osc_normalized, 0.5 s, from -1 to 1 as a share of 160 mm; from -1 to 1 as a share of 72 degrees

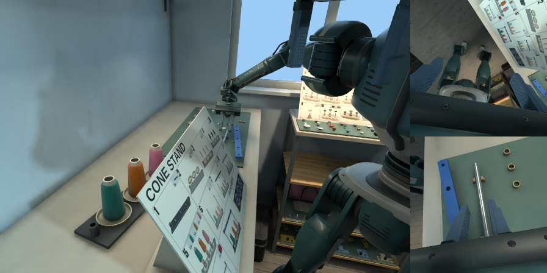R 109 -604 897, 44 54 -72, 77 -64 -1, 30. L 352 -9 1257, 0 0 -100, 0 -100 0, 110. Base. Camera 635 187 1295, -43 -80 -42, -89 46 3

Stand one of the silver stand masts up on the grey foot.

[0.024, 0.015, -0.334, 0.001, 0.000, -0.007, 0.45, 0.000, 0.000, 0.000, 0.000, 0.000, 0.000, -1.00, 0.000, 0.000, 0.000]
